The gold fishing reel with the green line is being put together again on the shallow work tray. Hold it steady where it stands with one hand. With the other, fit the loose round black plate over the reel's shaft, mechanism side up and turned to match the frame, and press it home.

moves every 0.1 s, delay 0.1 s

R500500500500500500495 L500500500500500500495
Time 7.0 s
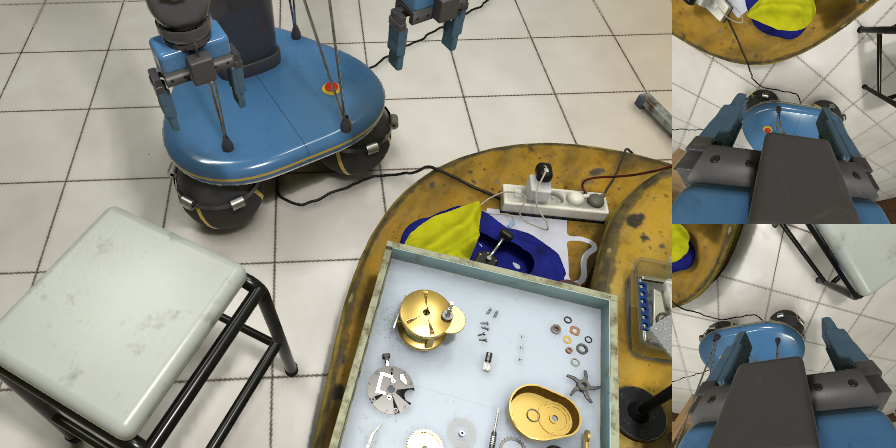C554 R451640403500600500412500452094e418604473 L535638435500600500412500452094e516603510

R504497495499499499500 L501497496499502500500
R509493487499497498491 L502492489497505500489
R517488477498495496500 L504485480494508501500
R524484467497493494495 L505480472492511502495
R527481462496491493500 L506477468491513501500
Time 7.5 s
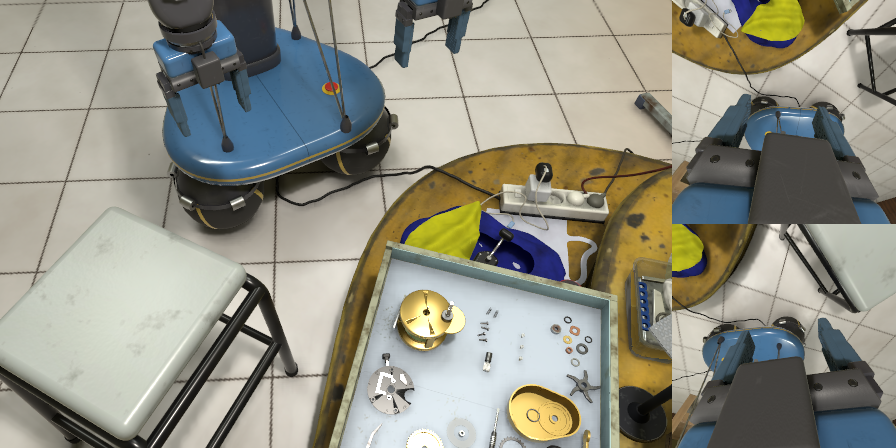C554 R458635393506600497416504446080e423604463 L537632427498600492407495463078e518602504

R528480461496491492495 L506476467490514501495
R529480462496491492500 L506475467490514501500
R528480462496491492495 L506475467490514501494
R528479461496491492500 L506475467490514502500
R528479461496491493496 L506476468490514502495
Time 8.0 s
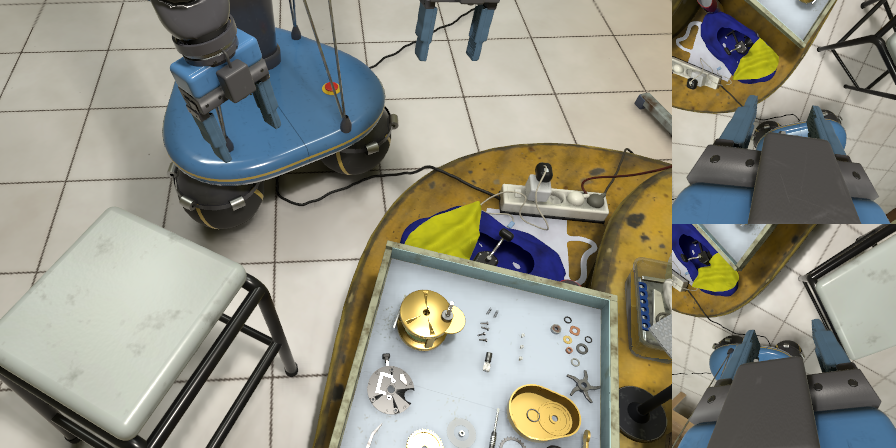C554 R473625374520598493427510433070e430599447 L540620410492597476401489489067e522598494

R528478462496491493500 L506475468490514501500
R527476464496492492496 L506475468490514501495
R526473465496492493500 L506475467490514501500
R525470466496492493496 L505475468490514501495
R524468467496492493500 L505474468490514502500
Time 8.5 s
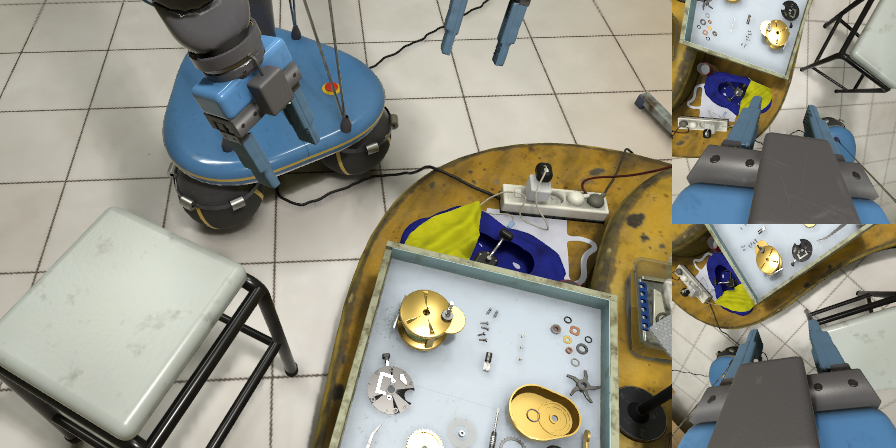C554 R488612353534593491441514420058e438589428 L543606392481591462403487519052e529591482

R524468468496493493496 L505474468490514502494
R524468468496493494500 L505474468490514501500
R524468468496492494496 L505475469490514501495
R524468468496492493500 L505475469489513502500
R524468468497493493496 L505474469490513502495
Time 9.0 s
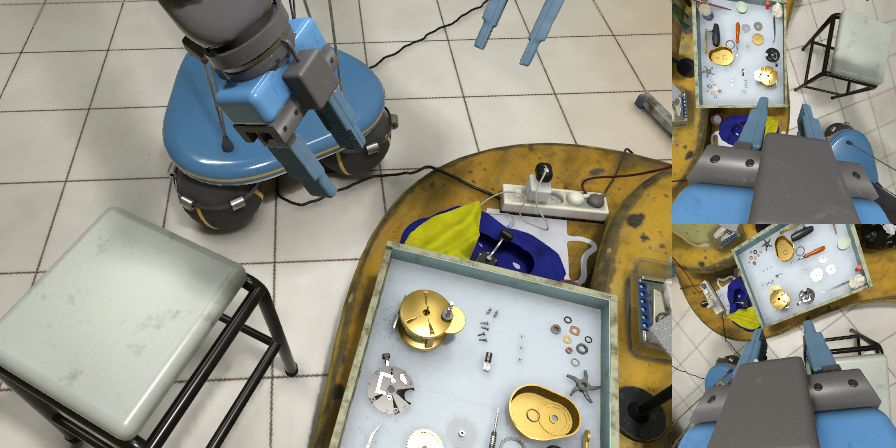C554 R502594335547588491456515411050e444572411 L546592374466582453412491547041e536580469

R523468468497493494500 L505474470490514501500
R523468469496493494500 L505475471490513501500
R520473473496494494500 L504479475492511501500
R515479479497495496500 L503483481494509501500
R509487488499497497500 L502489489496505501500
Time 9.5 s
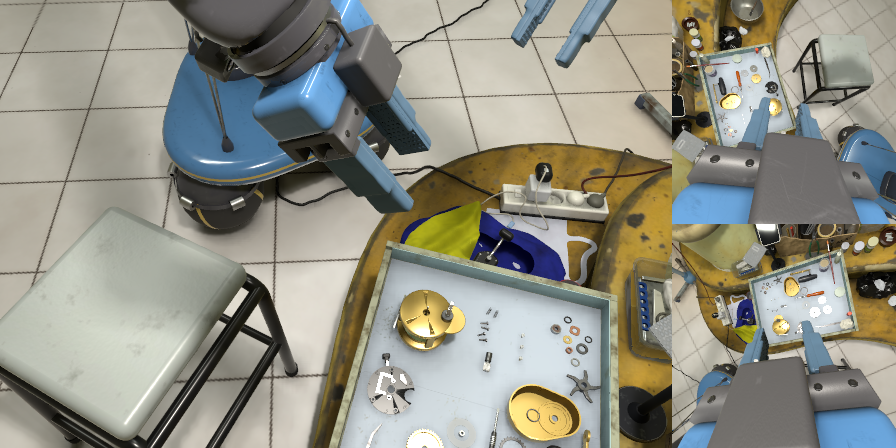C554 R515577317558581493471514405046e450540394 L548579357451572450428499569036e545560456

R503494495 L501496496498502500500
R500499499
hold
hold
hold
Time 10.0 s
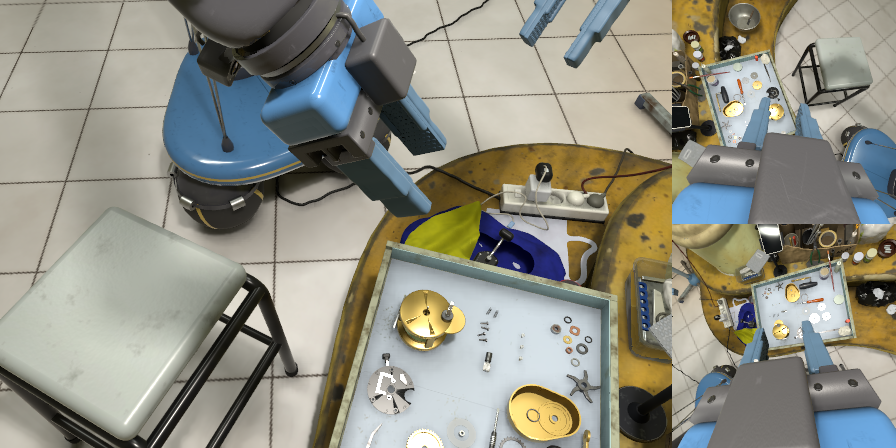C554 R515576316560580494472514405046e450536393 L548578356450571450429500570036e545559455

hold
R500501500 L500501500
R500504500e500506501 L500504500e500506501
R500507500e500511501 L500507500e500509502
R500511500e500513501 L500510500e500512501
R500513500e500514500 L500513500e500514501
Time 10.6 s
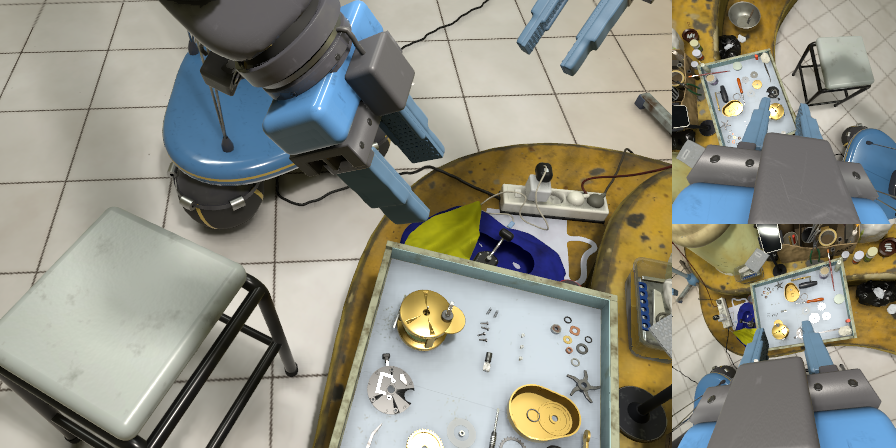C554 R516579316560580494471514405046e450539393 L549580356450571450429500570036e545561455

R499517500e500518500 L500517501e500518501
R500519500e500521500 L500519500e500520501
R500522500e500523501 L500522500e500523501
R500524500e500524501 L500524500e499524501
R500527500e500524501 L500527500e499524502
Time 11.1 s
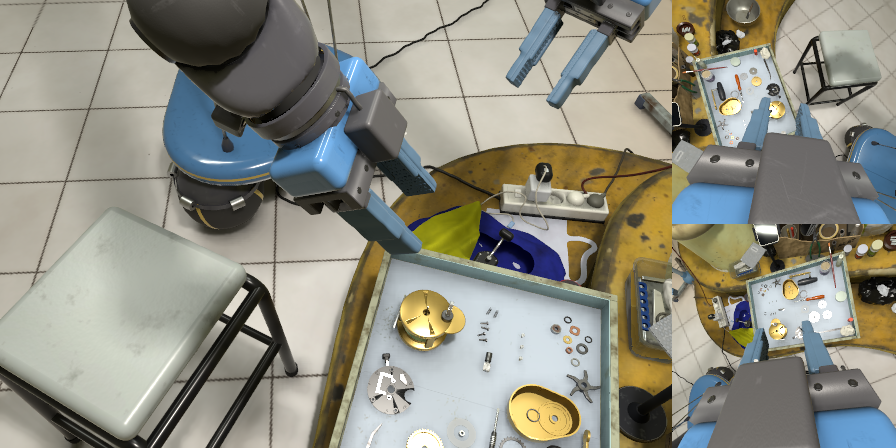C554 R515590316560580494471514405046e450549393 L549592356450571450429500570036e545571455

R500526500e500524501 L500526500e499524502
R500523500e500523501 L499524500e499524501
R500520500e500522500 L500521500e500522501
R500521500e500522500 L500521501e500523501
R500521500e500523501 L500521501e500523501
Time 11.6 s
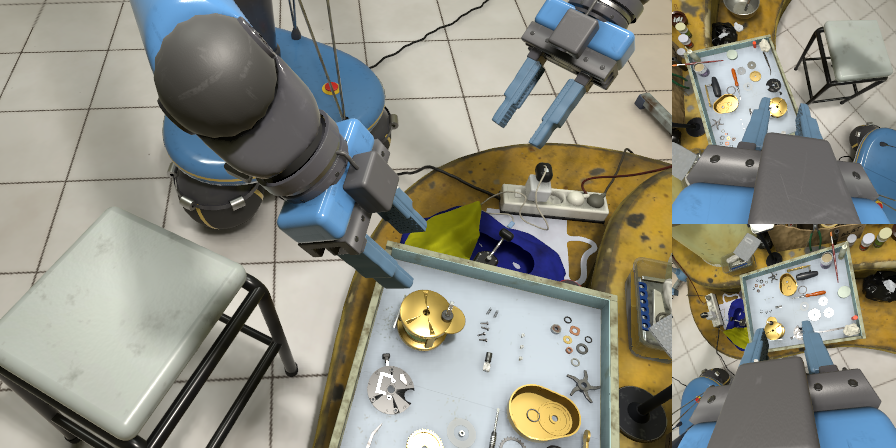C554 R515604316560580494472514405046e450562394 L549605356450571450429500570036e545585455

R500521500e500523501 L500521500e500522501
R500521500e500522500 L500521500e500522500
R500522500e500522500 L500521500e500522501
R500522500e500523501 L500522500e500523501
R500522500e500523501 L500522500e500523501
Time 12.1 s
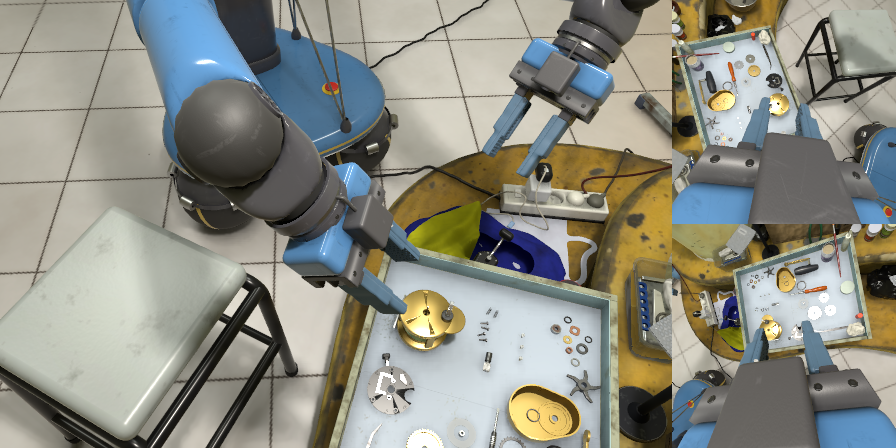C554 R516616316560580494472514405046e450574394 L549618356450571450429500570036e545597455

R500522500e500523501 L500522500e499523501
R500520500e500522500 L500520500e500522500
R500520500e500522500 L500520500e500522500
R500522500e500523501 L500522500e499523501
R500523500e500523501 L499523500e499523501
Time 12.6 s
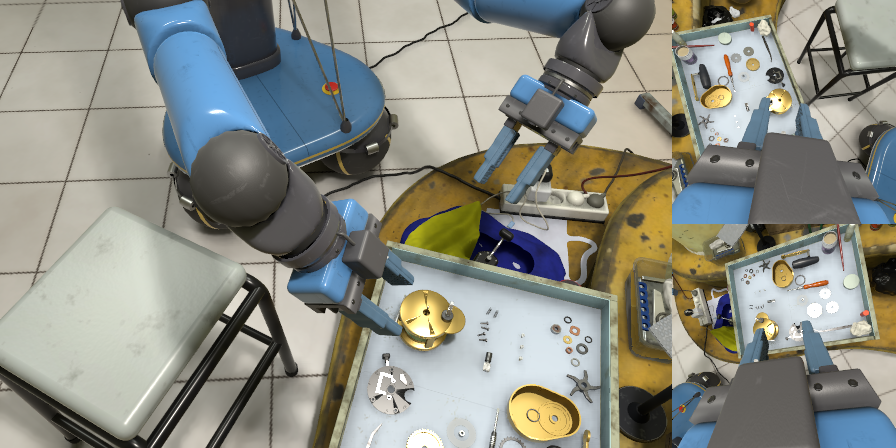C554 R516628316560580494471514405046e450587394 L549630356450571450429500570036e545609455

R500522500e500523501 L499522500e499523501
R500521500e500523501 L500522500e500523501
R499522501e500523501 L500522501e500523501
R500520500e500522500 L500520501e500522501
R500521500e500522500 L500521500e500522501
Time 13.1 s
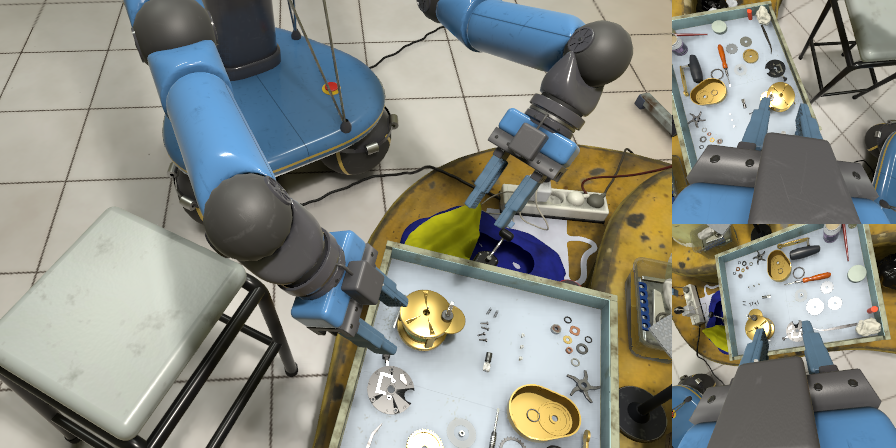C554 R515641316559580494472514405046e450600394 L548643356450571450429500570036e545622455

R500521500e500522500 L500521500e500522500
R500521500e500522500 L500520500e500522500
R500521500e500523500 L500521500e500522500
R500522500e500523501 L500522500e500522501
R500521500e500523501 L500522500e500522501
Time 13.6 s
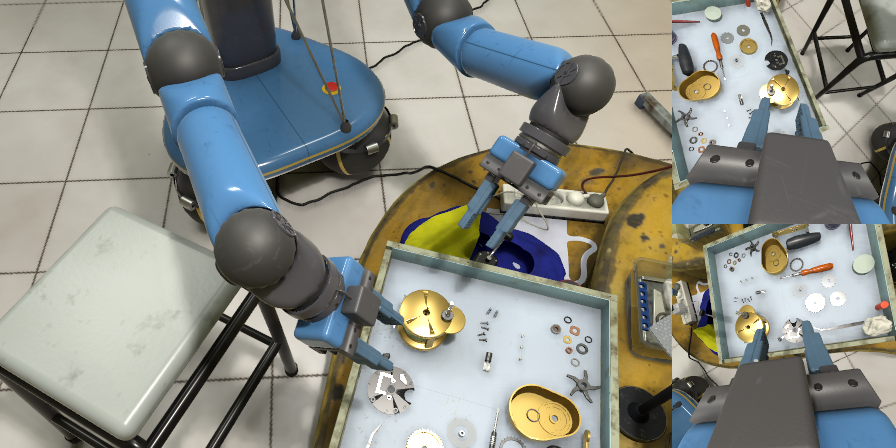C554 R515655316560580494471514405046e450614394 L548656356450571450429500570036e545637455

R500521500e500522500 L500521500e500523501
R500522500e500522500 L500521500e500523501
R500522500e500523501 L500522500e500523501
R500521500e500523501 L500522500e500523501
R500520500e500522500 L500521500e500522501
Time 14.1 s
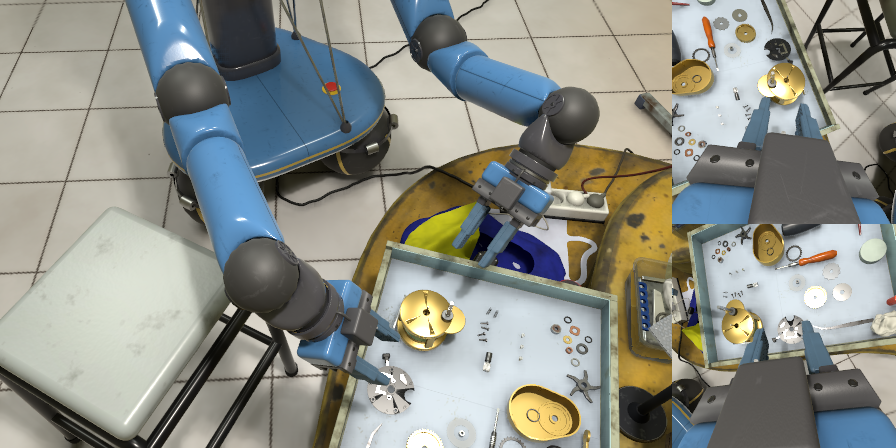C554 R515666316560580494471514405046e450624394 L548668356450571450429500570036e545647455

R500518500e500521500 L500518500e500521500
R500515500e500520500 L500514500e500520500
R500512500e500515501 L500511500e500514501
R500508500e500509502 L500509500e500509502
R500505501e500506501 L500506500e499505501
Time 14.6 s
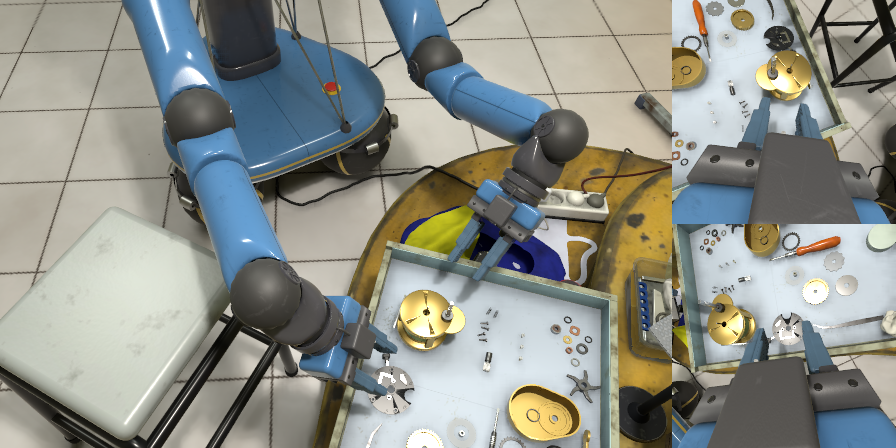C554 R516675316560580494471514405046e450635393 L549676356450571450429500570036e545658455

hold
R500502500
hold
hold
hold
R499504500e500507501 L500504501e500506501
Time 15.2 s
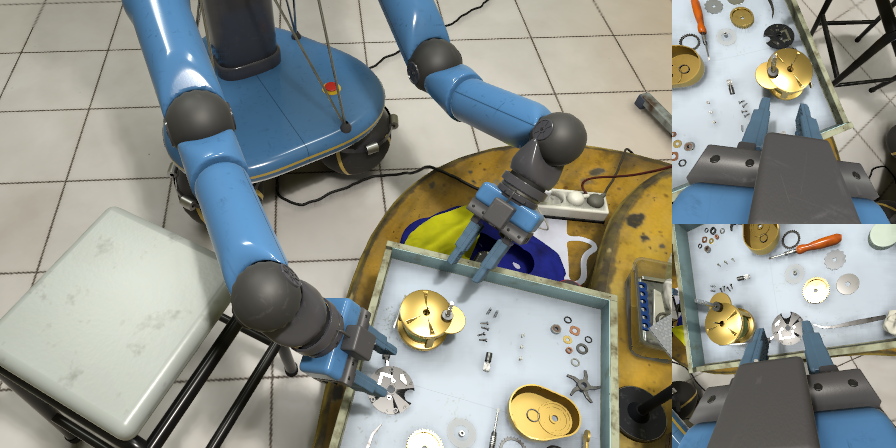C554 R516676316560580494472514405046e451636393 L549678356450571450429500570036e545659455

R499511500e500514501 L500511501e500514501
R500517500e500519501 L500517500e500518501
R501517500e501518501 L500517499e500518501
R500512500e500514501 L500512500e500513502
R500505500 L500505500
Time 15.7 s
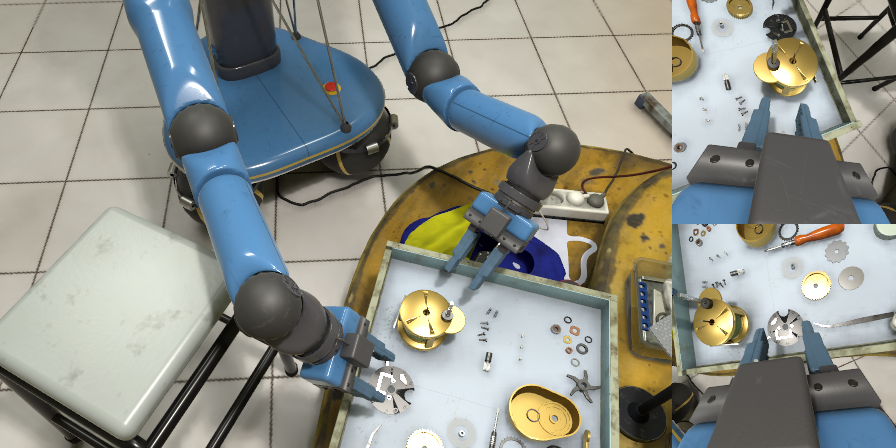C554 R515683316559580494471514405046e450643393 L549684356450571450429500570036e545666455

hold
hold
hold
R502506501499501499500 L496505498
R504512502499501498500 L493509495500501500500
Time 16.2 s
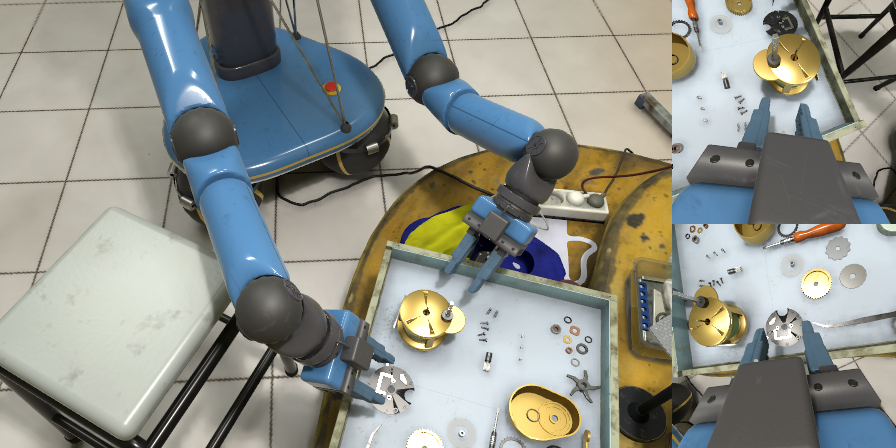C554 R516684316560580494472514405046e451644393 L549685356450571450429500570036e545667455

R506519503499501497500 L490514493500502500500
R508522503498501496500 L489515491499502500500
R508521502499501497500 L489513492
R508515501499501498500 L492510493
R507509500 L495507495
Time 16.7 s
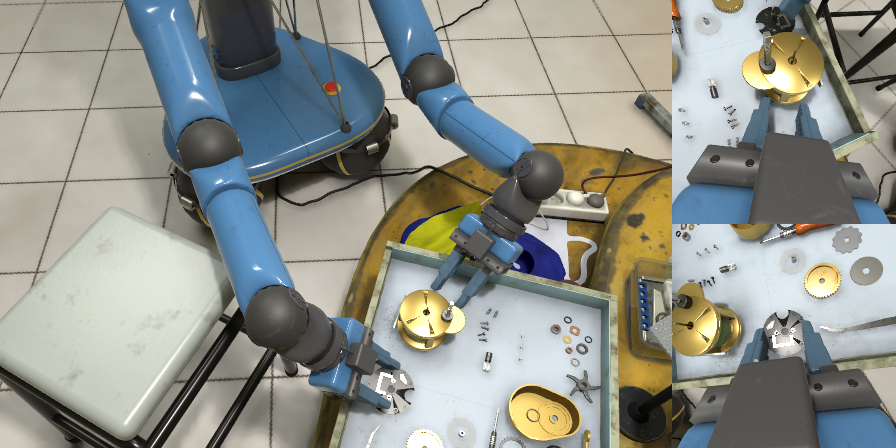C554 R519695317564577491470513405046e451653396 L543693352449571451431500572036e542666453

R505507500 L496504496
R503502499 L498502498
hold
hold
R499500500500500500460 L500499500500500500464
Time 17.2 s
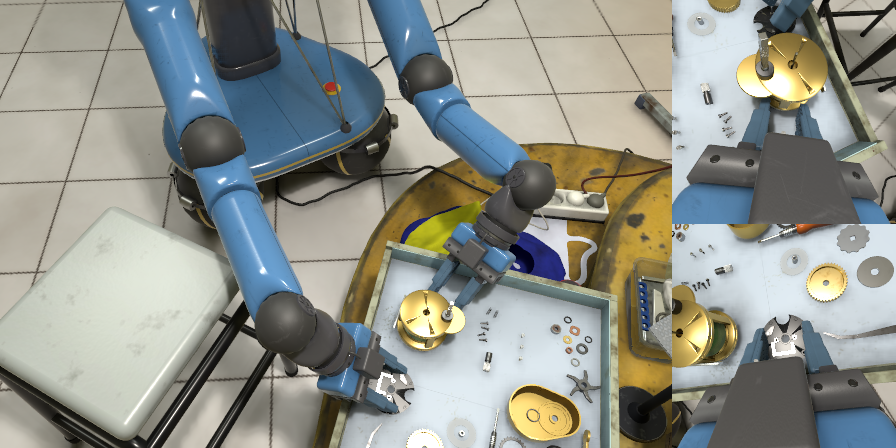C554 R521697317564576490470513405046e452651396 L542695350449570451431500572036e542666453

R499500500500500500460
R500500500500500500460
R500500501500500500462
hold
hold
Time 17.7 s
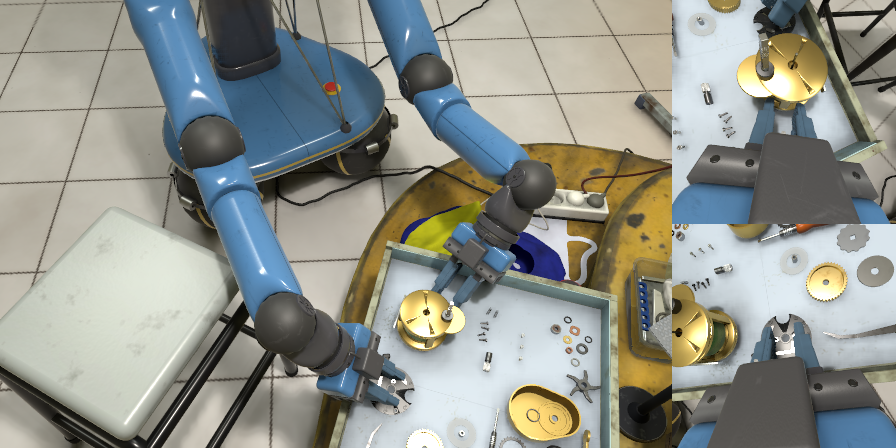C554 R521697317564576490470513405026e452652396 L542695350449570451431500572019e542665452

hold
hold
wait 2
R500493500
R501485500
R502473503498500500500
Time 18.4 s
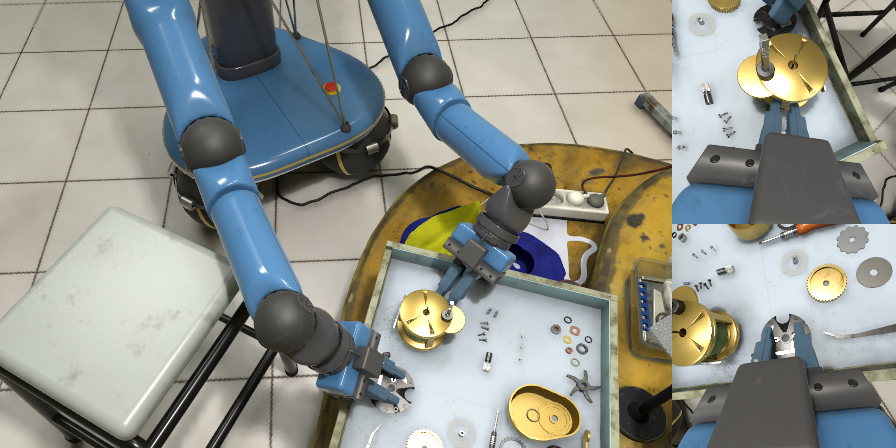C554 R521695317564576490470513405026e452652396 L542695350449571451431500572011e542665452

R503463507496500500500
R506460512495499500500
R510459517494499499500
R514463525494499499500
R517471531496499499500
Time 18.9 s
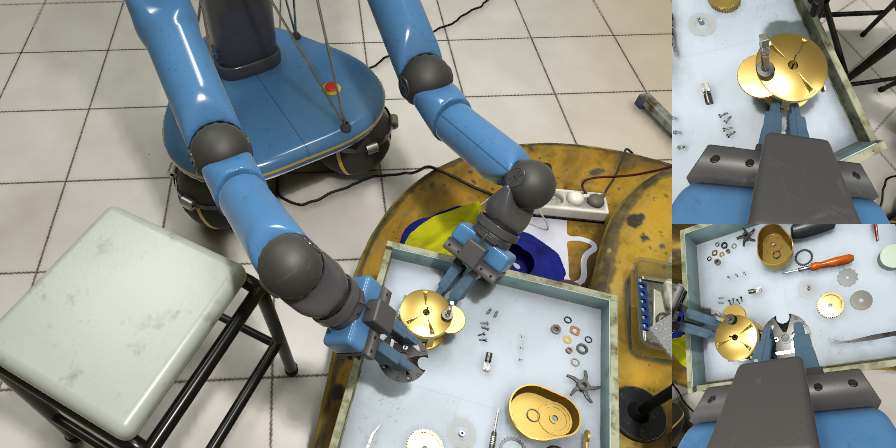C554 R525675324565575483470504405026e453658400 L542695350449571451431500572011e542665452

R520483535497500500500
R520492535498500500500
R516498528
R510500519
R505501511
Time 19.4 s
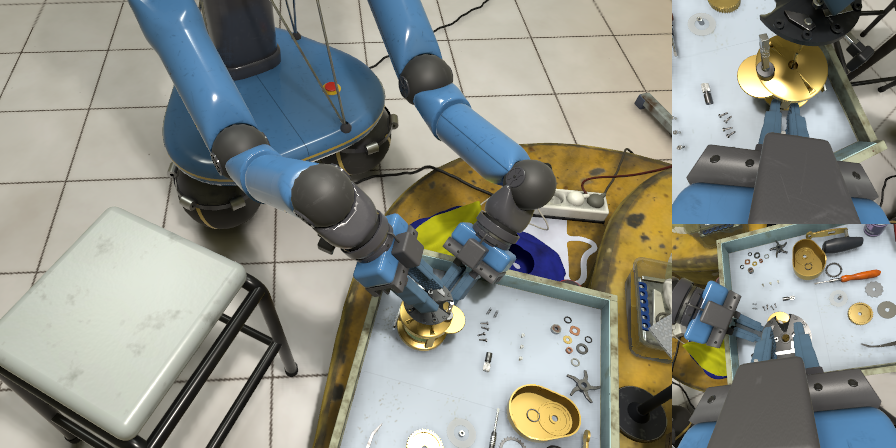C554 R534668342565574480471500404026e460668409 L542695350449571451431500572011e542665452

R502500504
hold
hold
hold
R500506500499500499500
R500514500
